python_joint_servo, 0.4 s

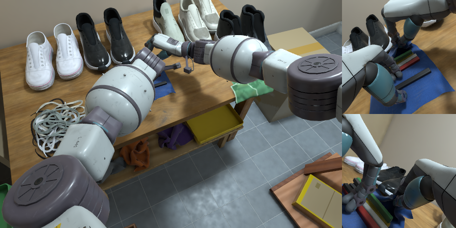R joints 81 5 -99 12 26 34 66, 1021 -24 816, 44 48 -76, 65 41 64, 0, tips 21 47 155, 30 62 155, 6 60 155. L joints 80 19 -82 61 37 -51 55, 904 35 784, 1 1 -100, -100 4 -1, 37, tips 21 -29 153, 30 -86 155, 6 -87 154. Torso joints 520. Base. Camera 310 221 1495, 50 -25 -83, -43 -90 1
right.servo_j([1.410, 0.082, -1.732, 0.211, 0.452, 0.585, 1.146])
right.gripper.move(0.000)
right.move_thumb(0.021, 0.047, 0.155)
right.move_index(0.030, 0.062, 0.155)
right.move_middle(0.006, 0.060, 0.155)
left.servo_j([1.393, 0.324, -1.436, 1.070, 0.639, -0.895, 0.965])
left.gripper.move(0.037)
left.move_thumb(0.021, -0.029, 0.153)
left.move_index(0.030, -0.086, 0.155)
left.move_middle(0.006, -0.087, 0.154)
torso.move(0.520)
base.move(0.000, 0.000, 0.000)

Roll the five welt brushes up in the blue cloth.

right.servo_j([1.410, 0.081, -1.732, 0.210, 0.452, 0.586, 1.147])
right.move_thumb(0.023, 0.069, 0.148)
right.move_index(0.029, 0.053, 0.151)
right.move_middle(0.006, 0.055, 0.153)
left.servo_j([1.391, 0.328, -1.435, 1.073, 0.640, -0.895, 0.964])
left.gripper.move(0.035)
left.move_thumb(0.021, -0.031, 0.153)
left.move_index(0.030, -0.084, 0.155)
left.move_middle(0.006, -0.085, 0.155)
